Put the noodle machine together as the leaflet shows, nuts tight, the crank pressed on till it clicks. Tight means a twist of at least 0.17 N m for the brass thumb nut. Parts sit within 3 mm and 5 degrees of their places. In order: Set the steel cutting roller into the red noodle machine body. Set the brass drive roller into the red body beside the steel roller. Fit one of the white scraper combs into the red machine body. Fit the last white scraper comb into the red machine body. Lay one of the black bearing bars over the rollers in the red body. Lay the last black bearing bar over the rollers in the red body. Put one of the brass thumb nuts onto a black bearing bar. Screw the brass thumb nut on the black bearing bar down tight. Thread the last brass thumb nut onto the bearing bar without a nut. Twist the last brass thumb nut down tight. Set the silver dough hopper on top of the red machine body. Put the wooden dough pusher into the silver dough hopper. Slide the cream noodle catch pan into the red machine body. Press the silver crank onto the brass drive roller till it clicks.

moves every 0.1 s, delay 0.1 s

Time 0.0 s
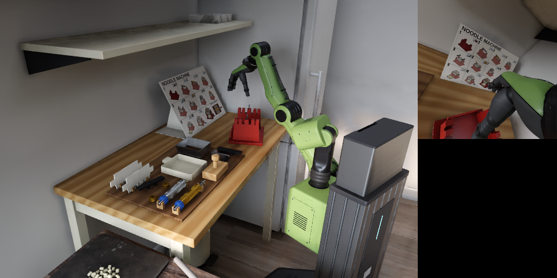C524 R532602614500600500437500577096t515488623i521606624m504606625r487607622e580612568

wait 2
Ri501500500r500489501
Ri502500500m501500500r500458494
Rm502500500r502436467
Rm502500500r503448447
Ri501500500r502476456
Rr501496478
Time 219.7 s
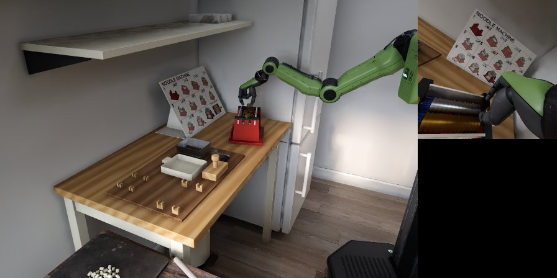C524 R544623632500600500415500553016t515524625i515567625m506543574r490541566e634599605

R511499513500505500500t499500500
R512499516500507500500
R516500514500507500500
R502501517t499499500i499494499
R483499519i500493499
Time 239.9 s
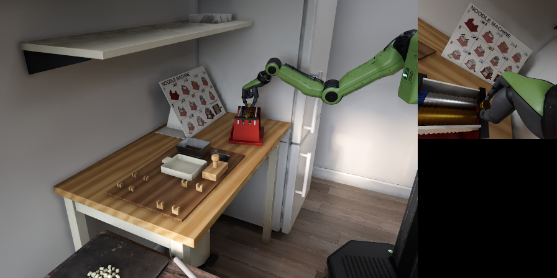C524 R548624635500600500418500557010t515529624i516564625m507544565r490542557e637601606

Rr500501499
hold
Rt502510497i501491497
hold
Rt501508498i501493498m500500501r500500501
Rt500496500i500504500m500500502r500499502
Rt498495500i502505500m500500503r500499503
Rt493497500i507503500m500500503
Rt488502500i512498500r500500502
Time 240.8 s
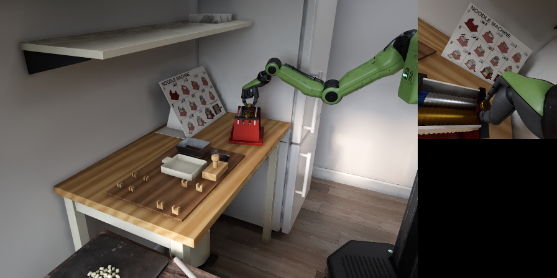C524 R548624635500600500418500557015t514526624i517567625m507545565r490542558e637601606

Rt485507500i513494500m500500502r500500502
Rt490508500i509492500
Rt499510500i501491499m500500502
Rt508513499i494487497r500500501
Rt513515498i492485495
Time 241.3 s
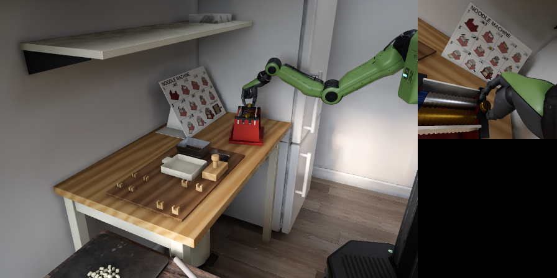C524 R548624635500600500418500557002t500534624i530558625m507545568r490542560e637601606

Rt513509499i494490497
Rt513508499
R500500500t513509498i494490496m500500501
Rt513510497i494490495r500500501
Rt514510497i493489495
Rt515511496i494489495
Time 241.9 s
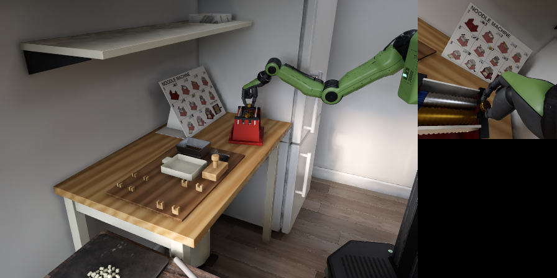C524 R548624635500600500418500557003t503534624i525559625m507545569r490542562e637601606

Rt515512496i494488495
Rt516514496
Ri497487495
Rt511497501i497503500
Rt509494500i498506500
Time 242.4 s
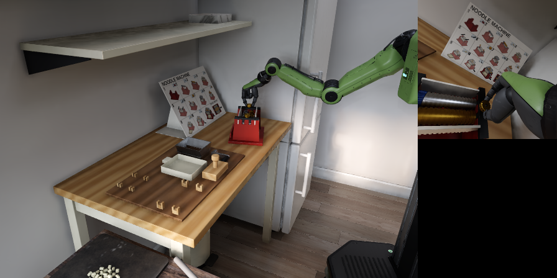C524 R548624635500600500418500557007t507531624i516562625m507545569r490542562e637601606

Rt508493500i499506500
Rt499497500i504504500
Rt489501500i510500500
Rt485506500i515495500
Rt486508500i513492500
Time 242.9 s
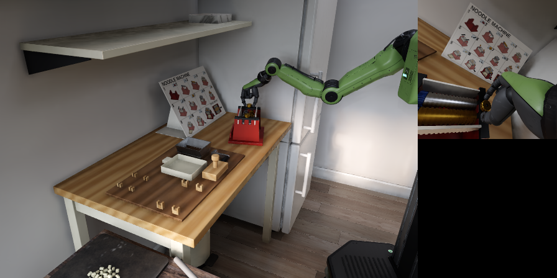C524 R548624635500600500418500557015t508526624i522567625m507545569r490542562e637601606

Rt495509500i505491499
Rt505512500i497488498
Rt512515499i492485496
Rt513509500i493489497
Rt513508499
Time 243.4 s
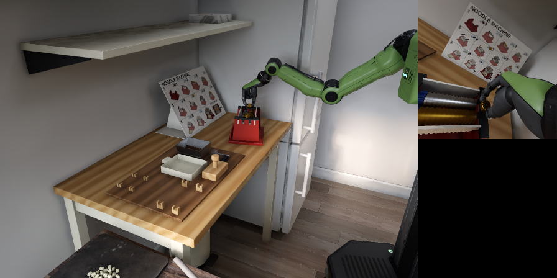C524 R548624635500600500418500557000t502535625i529557625m507545569r490542562e637601606

Rt512509498i494490496
Rt513510497i494490495
Rt514510497i494490495
Rt515511496i494489494
Rt515512496i494489495
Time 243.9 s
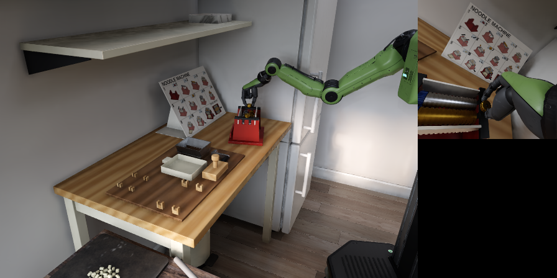C524 R548624635500600500418500557003t504533624i524559625m507545569r490542562e636601606

Rt516513496i495488495
hold
Rt512513497i499487496
Rt509507498i499493498
Rt509497500i498503500
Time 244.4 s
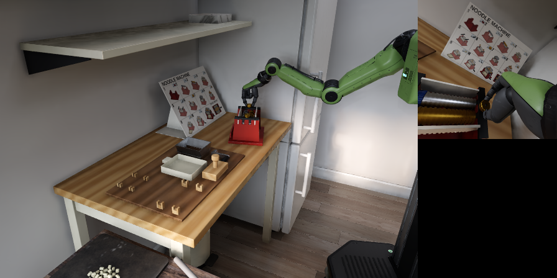C524 R548624635500600500418500557007t507532624i517562625m507545569r490542562e637601606

Rt509493501i498506500
hold
Rt502497500
Ri500502500
Rt499499500i501501500
Rt500501500i500499500
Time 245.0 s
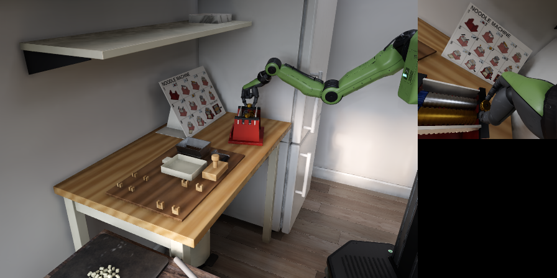C524 R548624635500600500418500557017t515524624i515568625m507545569r490542562e637601606

Rt500501500i500501500m500500502r500499502
Rr500498504
Ri500501500
Rm499500502
Ri500499500
hold
Rm500500501
hold
Rm500500501
Rt500501500i500499500m500499501
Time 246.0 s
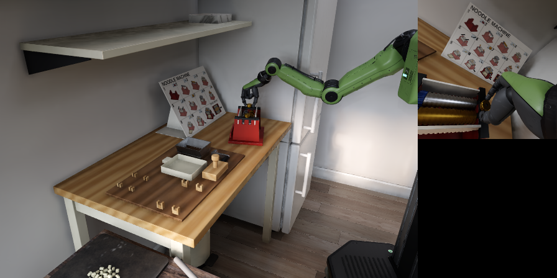C524 R548624635500600500418500557016t515525624i515569625m506544573r490540566e637601606

Rt500505500i500495500
hold
Rt500504500i500495500
Rt500499500i500495500
Rt500504499i500496499
Rt500510497i501492497m500500498r500501498
Rt501515496i502487496m500500497r500500497
Rt501515496i502487496m500500497
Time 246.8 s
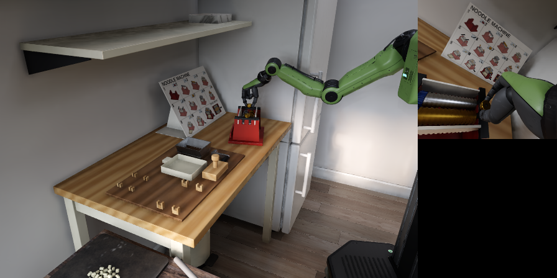C524 R548624635500600500418500557010t515528624i515563625m506543574r490540566e637601606

Rm500500497r500500497
Rt502514496m500500497r500500497
Rm500500497
Rm500500497r500500497
hold
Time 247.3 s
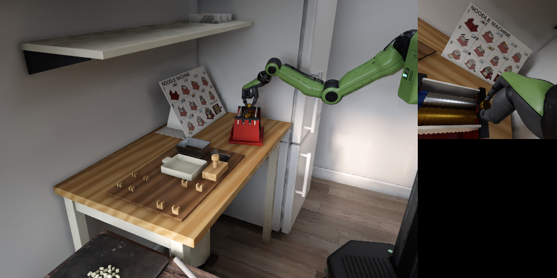C524 R548624635500600500418500557009t515529624i516563625m506543569r490540561e637601606

Rm500500497r500501497
hold
Rm500500497r500501498
hold
hold
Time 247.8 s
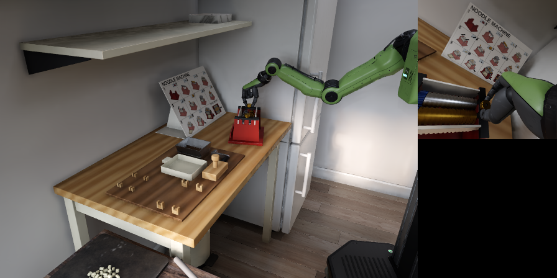C524 R548624635500600500418500557009t515529624i516563625m506544564r490541557e637601606

Rm500501499r500501499
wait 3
Rt501511497i501489497m500500501r500500501
Rt500498500i500502500m500500502r500499502
Rt499495500i501505500m500500503
Rt495497500i505504500r500499502
Rt489501500i510500500m500500503r500500502
Rt486505500i513495500r500500502
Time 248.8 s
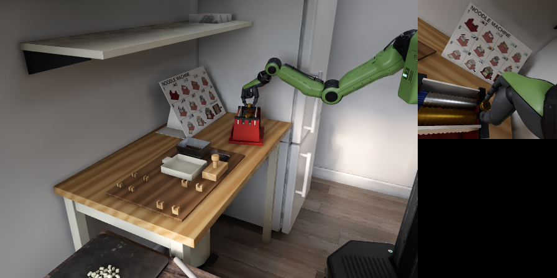C524 R548624635500600500418500557015t512526624i519567625m506544566r490541558e637601606

Rt488507500i511493500r500500502
Rt497509500i504491499m500500501
Rt506512499i496488497r500500501
Rt512515498i492485496m500500501r500500501
Rt513509499i493489497
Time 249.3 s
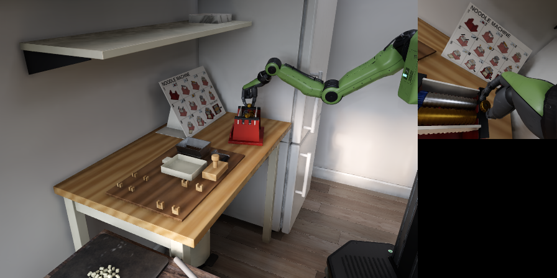C524 R548624635500600500418500557001t501535624i529557625m506544568r490541560e637601606

Rm500500501
Rt513509498i495490495r500500501
Rt513510497i495489495
Rt514511497i494489495
Rt515512496i494489495m500500501
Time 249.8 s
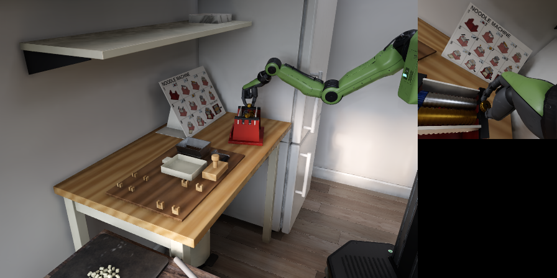C524 R548624635500600500418500557003t503534624i525558625m506544569r490541562e637601606

Ri494488495
Rt516513496i495487495
Ri497487495
Rt512498501i497502500
Rt510495500i499505500
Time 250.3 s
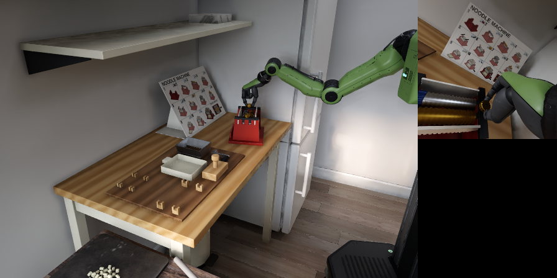C524 R548624635500600500418500557006t507531624i516561625m506544570r490541562e637601606

Rt509494500i499506500
Rt501497500i501504500
Rt492499500i508501500
Rt485504500i513496500
Rt485507500i514492500
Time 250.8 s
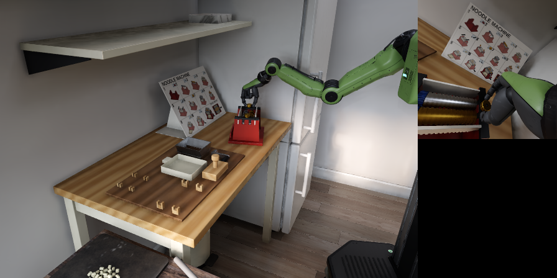C524 R548624635500600500418500557015t511525624i520567626m506544570r490541562e637601606

Rt492509500i508492499
Rt502511500i499489498
Rt510514498i493486496
Rt512514498i492486496
Rt513509499i494490497
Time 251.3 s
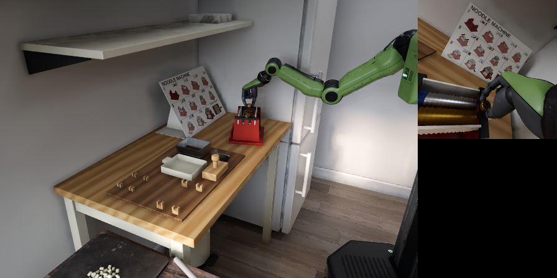C524 R548624635500600500418500557000t502535624i528557625m506544570r490541562e637601606

Ri494490496
Rt513510497i494490495
Rt514510497i494489495
Rt515511496i494489495
Rt515512496i494488495
Rt516513496
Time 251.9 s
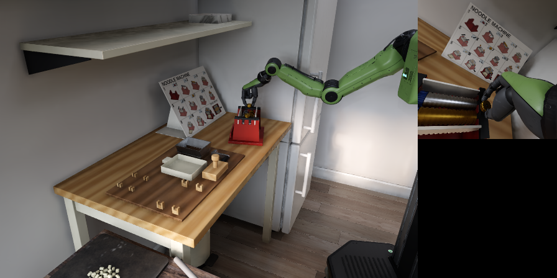C524 R548624635500600500418500557004t504533624i523559625m506544570r490541562e636601606

Ri497487495
Rt515515496i499486495
Rt509496501i497504500
Rt509493500i498506500
Rt507494501
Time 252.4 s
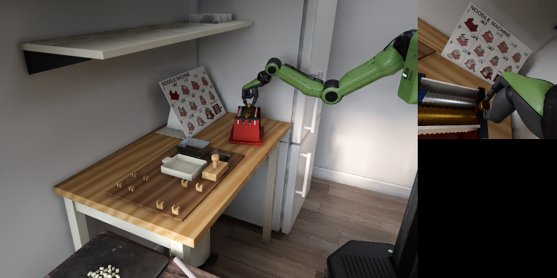C524 R548624635500600500418500557007t508531624i516562625m506544570r490541562e637601606

Rt497498500i505503500
Rt488502500i511498500
Rt485507500i515494500
Rt489508500i511492500
Rt498510500i503491499
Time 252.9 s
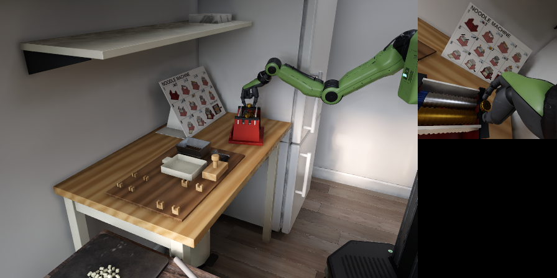C524 R548624635500600500418500557014t507526624i523566626m506544570r490541562e637601606

Rt507513499i495487497
Rt512515498i492485495
Rt513509499i493489496
Ri494490496
Rt512509498
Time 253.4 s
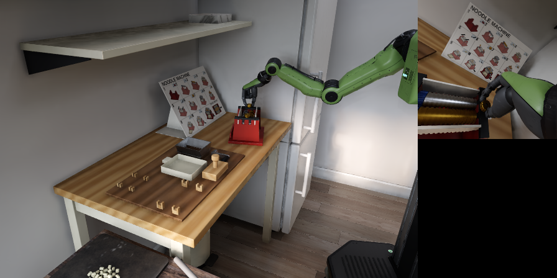C524 R548624635500600500418500557000t503535625i528557625m506544570r490541562e637601606

Rt512510498i495490496
Rt513510497i495490495
Ri494490495
Rt514511497
Ri495489495
Rt514512497
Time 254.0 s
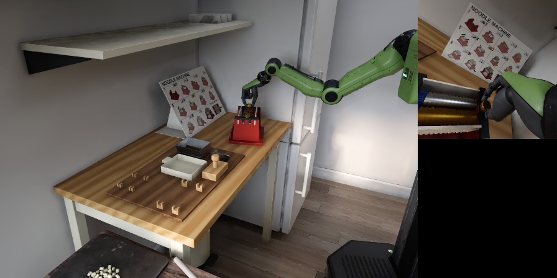C524 R548624635500600500418500557003t504533624i524559625m506544570r490541562e637601606

Rt505498500i499503500
Rt503495500i501505500
Rt503495500i502506500
Rt499498500i503503500
Rt495501500i505499500
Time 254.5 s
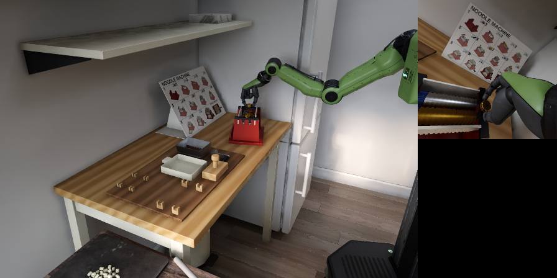C524 R548624635500600500418500557012t507528624i523565625m506544570r490541562e636601606

Rt493504500i507496500
Rt493505500i506494500
Rt498507500i502493499
Rt505510500i496490498
Rt511514499i492486496
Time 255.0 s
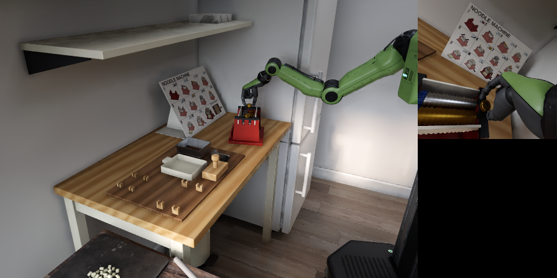C524 R548624635500600500418500557003t499534624i530559625m506544570r490541562e637601606

Rt514509500i493489497
hold
Rt512509499
Rt512509498i496490496
hold
Ri495490496
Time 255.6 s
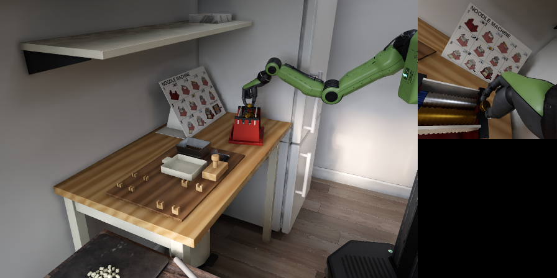C524 R548624635500600500418500557002t503535625i527558626m506544570r490541562e637601606

Rt512510498
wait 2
Rt501499500i500501500
Rt500498500i502503500
Rt498496500i503505500
Ri503503499
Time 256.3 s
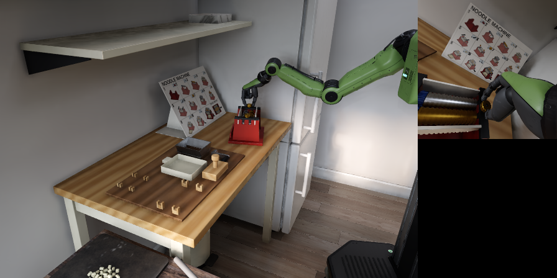C524 R548624635500600500418500557005t503532624i525560626m506544570r490541562e636601606

Rt497499500i503501500
Rt497502500i503498500
Rt497503500i503497500
Rt499504500i501496500
Rt504507500i497493499
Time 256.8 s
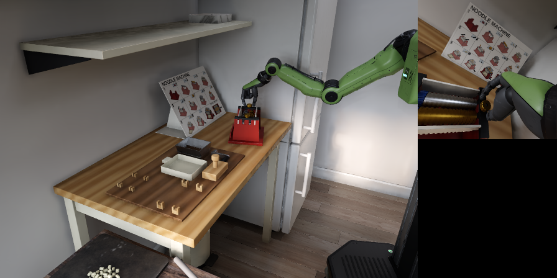C524 R548624635500600500418500557006t498532624i531561625m506544570r490541562e637601606

Rt510512499i493488497
Rt512514498i492486495
Rt513508499i494490496
hold
Ri496490496
hold
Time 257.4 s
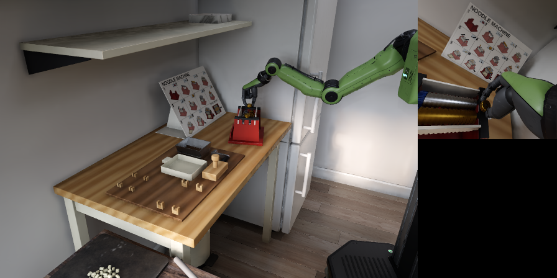C524 R548624635500600500418500557001t502535624i527558625m506544570r490541562e637601606

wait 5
Rt507511498i496489496
Rt501504499i500496498
Rt497498500i504502500
Rt497496500i503504500
Rt502494500i498507500
Rt509492500i492508500
Rt513493500i487507500
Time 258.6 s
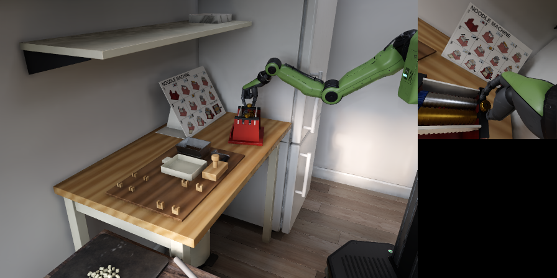C524 R548624635500600500418500557006t500532624i530561625m506544570r490541562e637601606

Rt499500500i501500500
Rt500501500i499500500m500500501r500500501
Rt505499500i495501500m500499504r500499504
Rt509498500m500499504
Rt507499500i495501500
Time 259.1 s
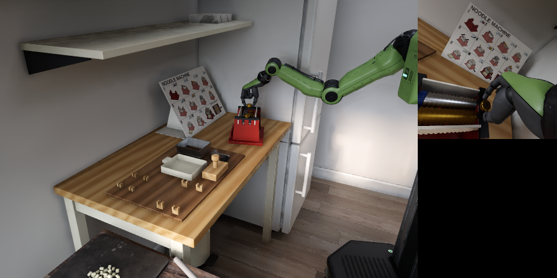C524 R548624635500600500418500557013t508527624i521567625m506544571r490541563e637601606

Ri498500500
hold
hold
Rt500505500i499496500
hold
Ri500495500
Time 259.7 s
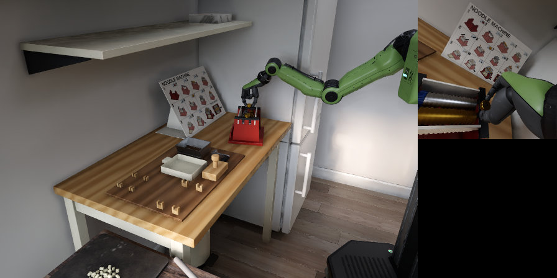C524 R548624635500600500418500557012t515528624i515566625m506543574r490540566e637601606

Rt500499500i501495500
Rt501504499i501496499
Rt501510497i501491497m500500498r500500498
Rt501514496i501490496m500500497r500500497
Rt501508498i501494498m500500497
Ri501495499m500500497r500500497
Rt501506499m500500497r500500497
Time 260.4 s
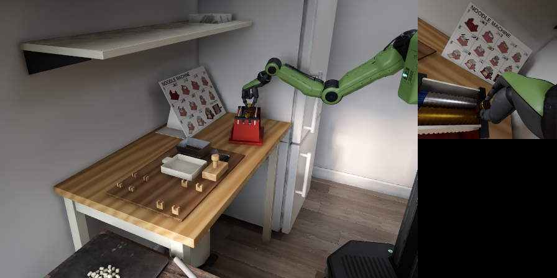C524 R548624635500600500418500557009t515529624i515564625m507543571r490540563e637601606

Rm500500497
Rm500500497r500501497
hold
Rm500501498
hold
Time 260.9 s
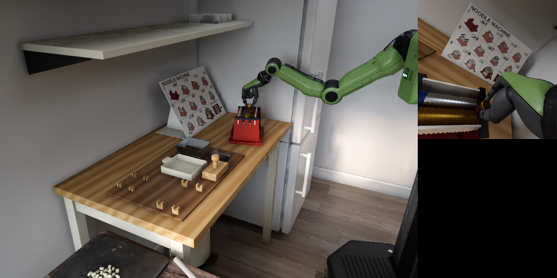C524 R548624635500600500418500557010t515529624i516564625m507544567r490541559e637601606

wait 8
Rt501512497i501489497m500500501r500500501
Rt500498500i500502500m500500502r500500502
Rt499495500i501505500m500500503r500499503
Rt495496500i505504500m500500503
Rt489500500i511500500m500500503r500500502
Rt486505500i514495500r500500502
Rt488508500i512493500m500500502
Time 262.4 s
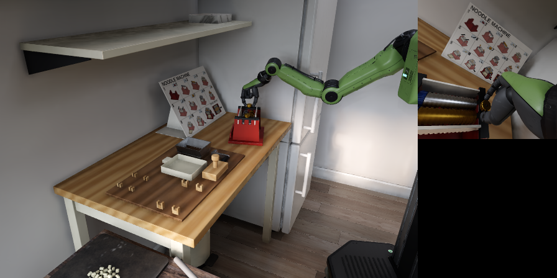C524 R548624635500600500418500557016t510525624i521567625m507544570r490541562e637601606

Rt496510500i504491499r500500502
Rt506513499i496488497
Rt512515498i492485495m500500501
Rt513509499i493489497
Rt513508499i494490497
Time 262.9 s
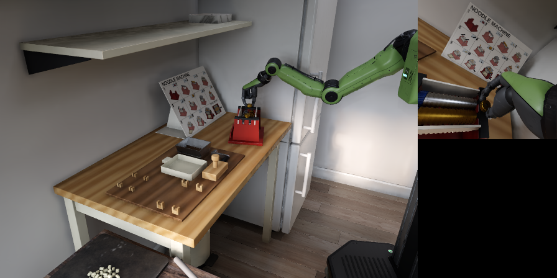C524 R548624635500600500418500557000t502536625i529557624m507544572r490541564e637601606

Ri493490496r500500501
Rt513509497i493490495m500500501
Rt514510497i493490495
Rt515511496i494490495
Rt515512496i495489495
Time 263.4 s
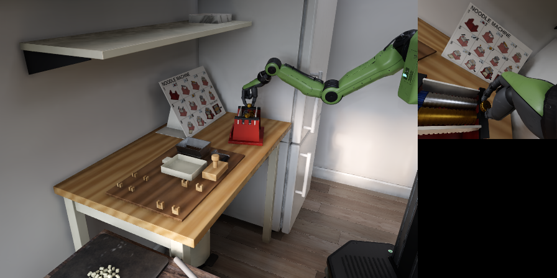C524 R548624635500600500418500557003t504533624i524559625m507544573r490541565e636601606

Rt515513496i495488495
Rt516514496i497487496
Rt511497501i496503500
Rt509494501i498505501
Rt508493501i498506500
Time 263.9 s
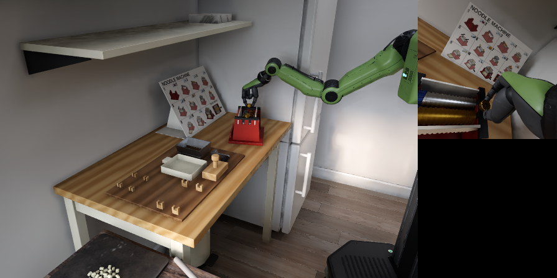C524 R548624635500600500418500557008t508531624i516562625m507544573r490541565e637601606

Rt501496500i502504500
Rt492500500i509501500
Rt485504500i514496500
Rt484508500i514493500
Rt492509499i508492499
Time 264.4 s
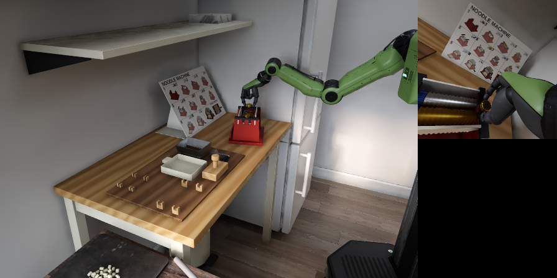C524 R548624635500600500418500557015t508526625i523567626m507544573r490541565e637601606

Rt502512499i499490498
Rt510514498i493486496
Rt512514498i492486495
Rt512508499i494490497
Rt512508499
